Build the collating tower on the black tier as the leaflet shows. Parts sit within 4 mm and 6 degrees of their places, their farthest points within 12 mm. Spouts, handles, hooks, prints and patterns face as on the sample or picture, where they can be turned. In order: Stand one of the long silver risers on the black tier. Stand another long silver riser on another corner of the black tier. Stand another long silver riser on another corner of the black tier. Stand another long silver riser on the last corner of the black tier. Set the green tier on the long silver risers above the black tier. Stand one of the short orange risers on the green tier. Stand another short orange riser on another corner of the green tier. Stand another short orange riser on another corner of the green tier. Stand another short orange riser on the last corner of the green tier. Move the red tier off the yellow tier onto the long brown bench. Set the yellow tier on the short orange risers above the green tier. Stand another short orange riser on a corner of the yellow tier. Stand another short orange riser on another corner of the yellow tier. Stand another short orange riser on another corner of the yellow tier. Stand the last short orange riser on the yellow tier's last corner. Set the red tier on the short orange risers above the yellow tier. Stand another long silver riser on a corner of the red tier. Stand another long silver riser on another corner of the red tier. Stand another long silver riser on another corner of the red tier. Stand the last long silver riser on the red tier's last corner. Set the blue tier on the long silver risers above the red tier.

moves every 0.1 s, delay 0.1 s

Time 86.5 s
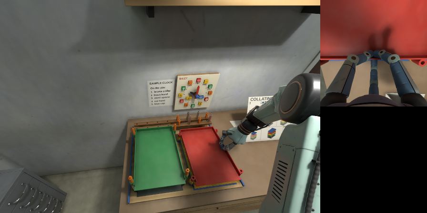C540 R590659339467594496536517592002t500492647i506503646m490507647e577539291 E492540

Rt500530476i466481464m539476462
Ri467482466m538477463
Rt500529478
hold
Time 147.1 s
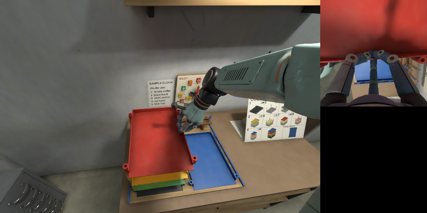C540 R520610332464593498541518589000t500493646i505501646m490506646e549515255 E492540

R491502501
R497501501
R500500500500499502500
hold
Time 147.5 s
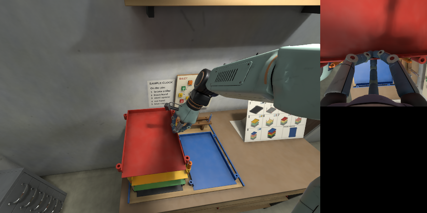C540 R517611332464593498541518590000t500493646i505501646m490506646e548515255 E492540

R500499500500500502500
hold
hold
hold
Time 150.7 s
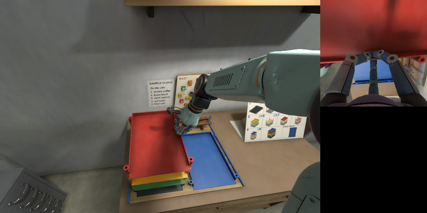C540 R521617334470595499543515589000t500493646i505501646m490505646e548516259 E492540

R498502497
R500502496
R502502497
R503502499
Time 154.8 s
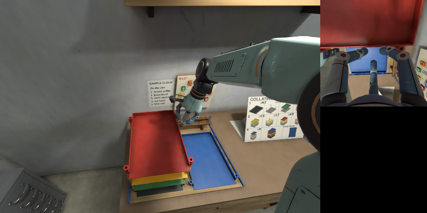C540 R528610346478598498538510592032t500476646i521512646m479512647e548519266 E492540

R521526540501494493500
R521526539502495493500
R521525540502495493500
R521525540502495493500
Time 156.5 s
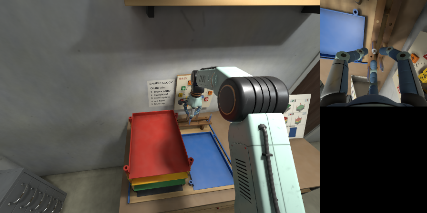C540 R548638383500600500523500597028t500479647i520511647m481511647e549546302 E492540

R500518500t500505500i496498500m505497500
R500510500t500505500i496498500m505497500
Rt500505500i496498500m505497500
R500500500t500505500i496497500m505497500
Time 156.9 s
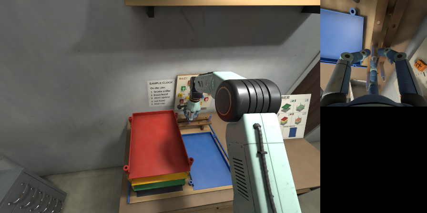C540 R548644383500600500523500597016t500485647i515509647m487508647e549547304 E492540

Rt500505500i496497500m505497500
Rt500505498i493496497m508495496
R500499500t500516490i478488485m522487484
R500490500t500526481i467481471m533481469
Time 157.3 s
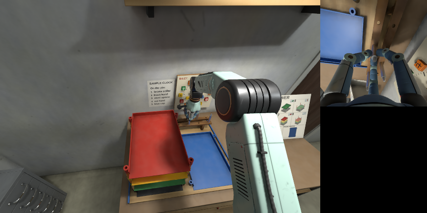C540 R548644383500600500523500597010t500488647i513507647m490506648e549547304 E492540

R499477499t500529478i464480466m536479464
R494463493t500528480i465480468m535480466
R488454487
R485449483
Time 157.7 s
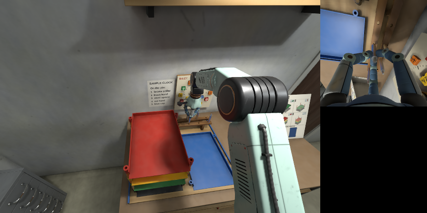C540 R546633381500600500523500597007t500490645i512507646m491505646e548540297 E492540

R484451481
R484450481
R483451481
R481453479
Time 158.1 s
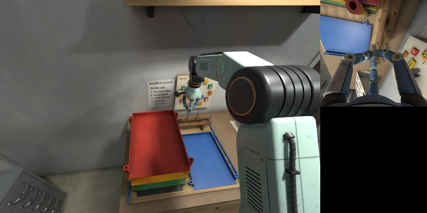C540 R540611373500600500523500597007t500490645i512507646m491505646e546531287 E492540

R478456475
R474464470
R469470466
R466481462
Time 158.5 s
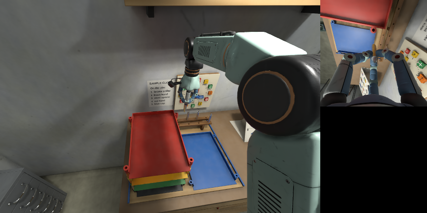C540 R529593361501600500523500597007t500490645i512507646m491505646e544523274 E492540

R465490460
R464496458500500501500
R463499458
R463500457
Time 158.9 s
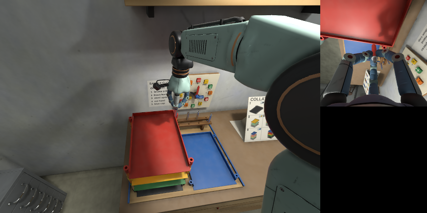C540 R514589344500600501523499597007t500490645i512507646m491505646e543517261 E492540

R463500458
R463500458
R463500459
R463500458
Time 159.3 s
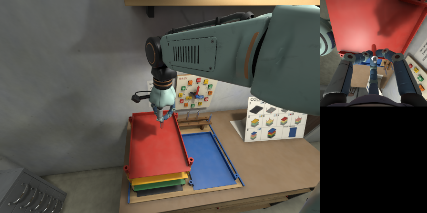C540 R498589325501600501523499597007t500490645i512507646m491505646e544515252 E492540

R463500458
R463500458
R463500458t500527481i465480467
R463500458m536481465
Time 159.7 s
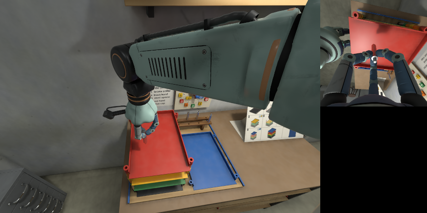C540 R482589307501600501523499597007t500490645i512507646m491505646e545514248 E492540

R465500461
R474505472
R485509484
R493507493
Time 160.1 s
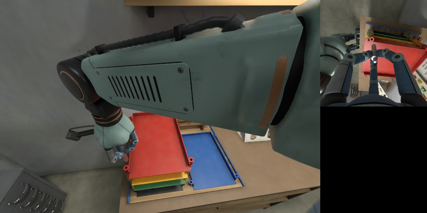C540 R470591293501600501523499597007t500490645i512507646m491506646e543514249 E492540

hold
R500500500499499501500
hold
R500500500499500500500
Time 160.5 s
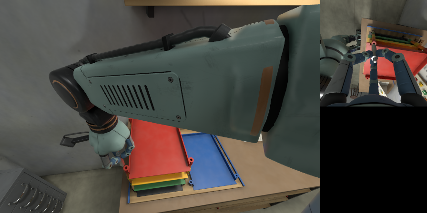C540 R469592292500600500522500597007t500490645i512507646m491506646e543514249 E492540

hold
hold
hold
R503508500502500500500
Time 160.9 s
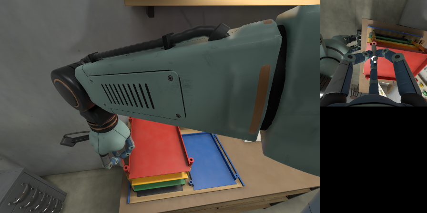C540 R469592292500600500523500597007t500490645i512507646m491506646e542514249 E492540

R505516501503500501500
R504517501
R501515501
R500514500
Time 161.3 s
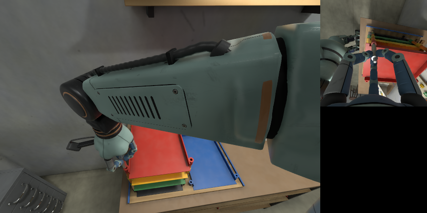C540 R470598292499600502523498597007t500490645i512507646m491506646e543514249 E492540

R500512500
R500509500
R500506500
hold
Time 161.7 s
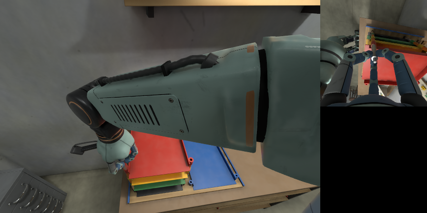C540 R470601292499600503523498597007t500490645i512507645m491506646e543514249 E492540

hold
R500504500t500514492i479489487m520489486
R500503500t500499500i499500500m501500500
R500501500t500498500i501501500m499501500
R500499500t500496500i503502500m497502500
R500489500t500490500i508504499m490505499
R501477501t500489501i509505500m489506500
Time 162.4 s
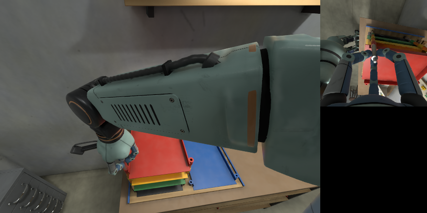C540 R470600292499600502523498597015t500486645i515509646m488508646e543514248 E492540

R509468507t500492501i505503500m492504500
R518468515i501501501
R529486525
R537506532
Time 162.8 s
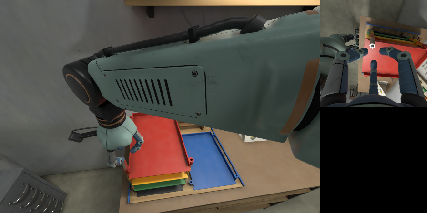C540 R475588297499600502523498597033t500476646i521512646m479512646e547513246 E492540

R540516535500500499500
R542518535
R541518535
R541519535
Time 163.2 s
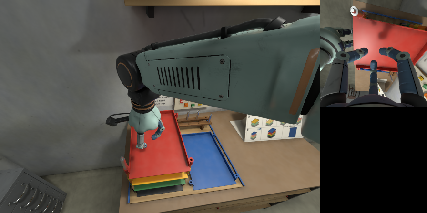C540 R493594311499600501523499597032t500476646i521512647m479512646e548513246 E492540

R541518535
R541518535
R541518535
R541519535
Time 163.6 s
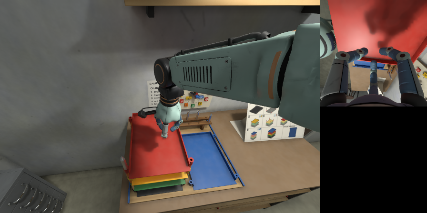C540 R511602326499600501523499597032t500476646i521512647m479512646e547514251 E492540

R541519535
R541518535
R541518535500500498500
R541519536
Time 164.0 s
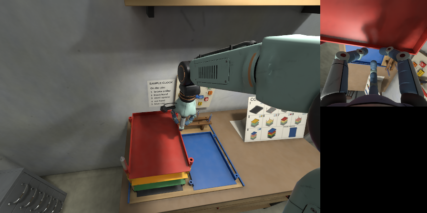C540 R528609341499600501523499597032t500476646i521512647m479512646e546518263 E492540

R541519535
R542519535
R541518535
R540518535
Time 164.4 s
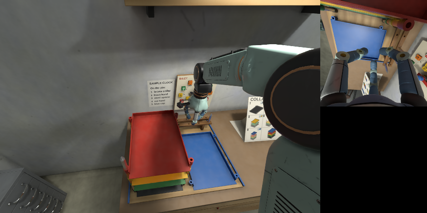C540 R546617356500600500523500597032t500476646i521512647m479512646e549524277 E492540

R541519535
R541519535
R541518535
R540518535
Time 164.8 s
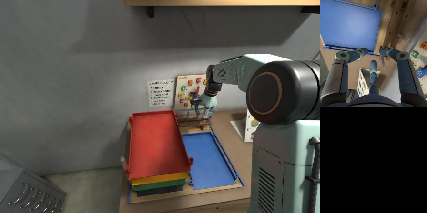C540 R564625371499600500523500597032t500476646i521512647m479512646e556535291 E492540

R540518534
R538518532500500499500
R527517523
R515516513
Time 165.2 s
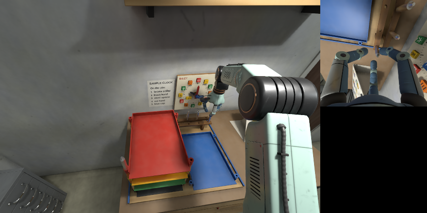C540 R581632385500600500523500597032t500476646i521512647m479512646e563549304 E492540

R506509506
R501503502
hold
hold
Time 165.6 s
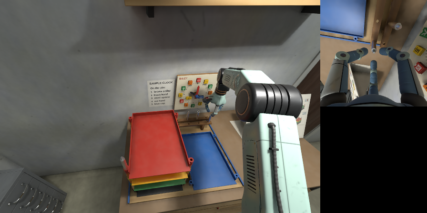C540 R583636387500600500523500597032t500476646i521512647m479512646e564551305 E492540

hold
R500509500t500505500i496497500m503498500
R499518500
R499522500i496497500m503498500
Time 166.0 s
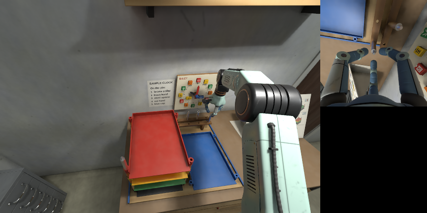C540 R583639387500600500523500597027t500480646i518510647m481511646e564552306 E492540

R500519500t500505500i495498500m503498500
R500511500i495498500m503498500
Rt500504500i495498500m503498500
Rt500505500i495497500m504498500
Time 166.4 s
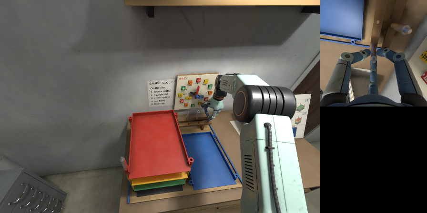C540 R583645387500600500523500597017t500485646i513508647m484509646e565554307 E492540

Ri495497500m504498500
Rt500505500i495497499m504498500
R500498500t500505498i493495496m506496497
R500490500t500517490i478487484m521488486
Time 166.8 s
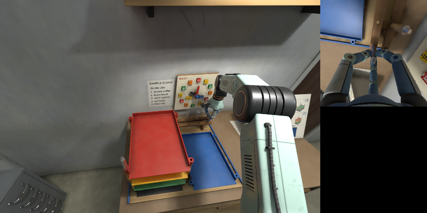C540 R583644387500600500523500597011t500488647i511507647m486508647e565554307 E492540

R499480498t500527481i467480470m532481472
R492474486t500529478i464479465m535480468
R484473473t500526481i467480469m532481472
R478473464t500521487i472483477m527484480
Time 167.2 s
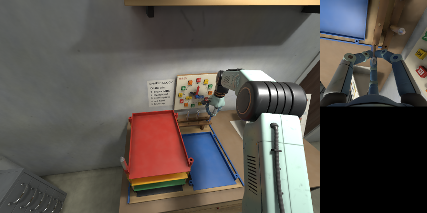C540 R579635381500600501523499597008t500490645i509506646m488508645e562544300 E492540

R476476461t500523484i469481472m530482475
R476478461t500526481i466479468m533481471
R475478460t500528480i465479466m534480469
R475478459499501501500
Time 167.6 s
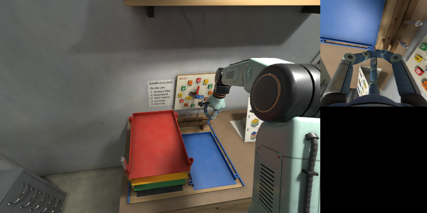C540 R569625365501600501523499597008t500490645i509506646m488507645e556529285 E492540

R475477459
R476478460
R475478460
R475478460
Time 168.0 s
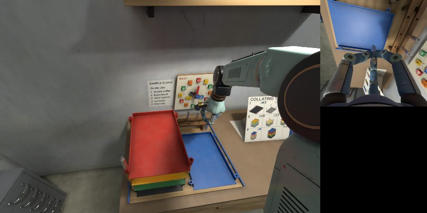C540 R558615347500600501523499597008t500490645i509506646m488507645e551519267 E492540

R475477459
R476477460
R475477460
R475478461
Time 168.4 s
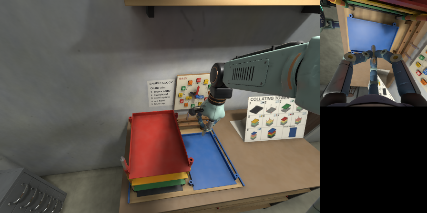C540 R548606329500600501523499597008t500490645i509506646m488507645e549513247 E492540

R475478460
R476478460
R475477460
R475478461
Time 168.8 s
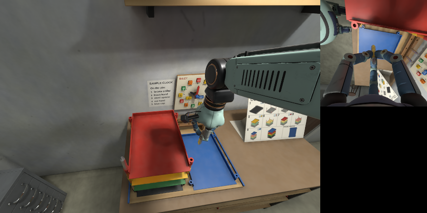C540 R537596312500600501523499597008t500490645i509506646m488507645e553512229 E492540

R478481464
R483489473
R489499484
R494502493t500525483i467480470m532481473
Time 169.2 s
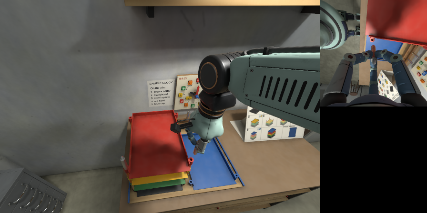C540 R530592300500600501523499597008t500490645i509506646m488507645e558513219 E492540

Rt500520487i473483477m527485480
Rt500519488i474484478m526485481
hold
hold
R498509500501500500500
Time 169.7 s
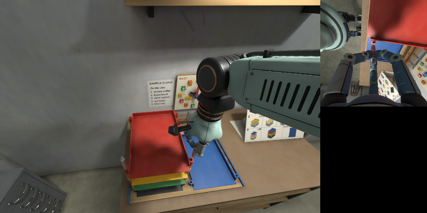C540 R529592299500600500523500597008t500489645i509506646m488507645e559513219 E492540

R497517499
R498518499501500500500
R499515500i474484479
R499513500
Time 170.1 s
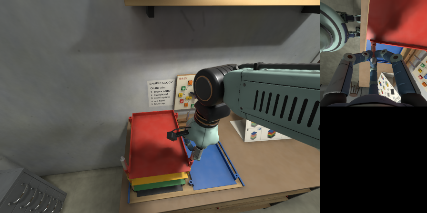C540 R528598299500600502523498597008t500489645i509506646m488507645e559513220 E492540

R500513500
Rt500523486i470482475m529484478
R500506500t500525483i468481471m532482474
Rt500528480i465479466m534481469
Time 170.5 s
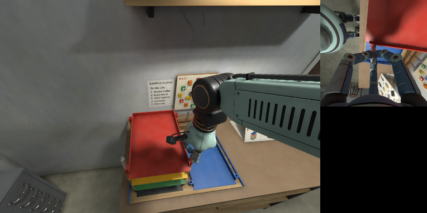C540 R528601299500600502523498597008t500490645i509506646m488507645e558513221 E492540

Rm534481470
Rt500521487i472483477m527484480
R500504500t500507496i489494494m510494495
R500502500t500499500i501500500m499500500
R500501500t500497500i503501500m498501500
R500499500t500495500i504502500m496502500
R500489500t500489501i510506500m491505501
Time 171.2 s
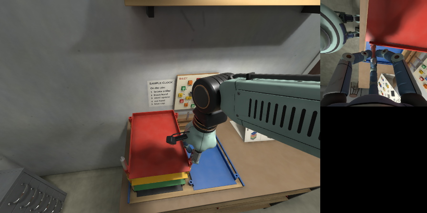C540 R528601299500600502523498597014t500486645i512507646m485509645e559512221 E492540

R500477501t500490501i510506500m491505501
R502467505i507504501m496502501
R505466513
R510486528
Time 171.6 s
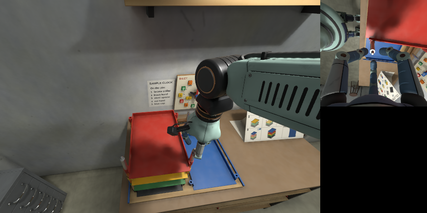C540 R529589302500600502523498597033t500476646i521513647m478512646e558513220 E492540

R515511541
R517523548m501500500
R518525549
R518524547
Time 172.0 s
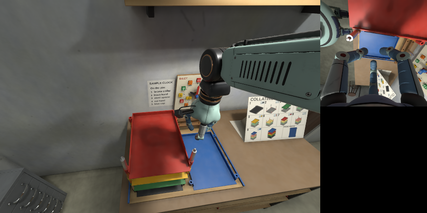C540 R536595321500600501524499597033t500476646i521513647m479512646e551512237 E492540

R518524546
R518525547
R517525548
R517524548500499499500
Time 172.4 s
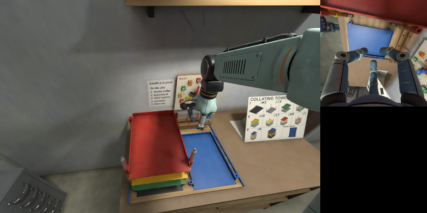C540 R544605341500600501524499597033t500476646i521513647m479512646e549516258 E492540

R517525548
R518525548
R518525547501500500500
R518524547
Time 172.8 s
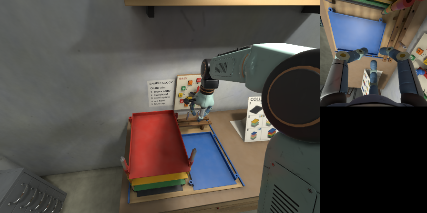C540 R551616361500600500523500597033t500476646i521513647m479512646e550525279 E492540

R517525548
R517525548
R517525547
R517524547500500500500
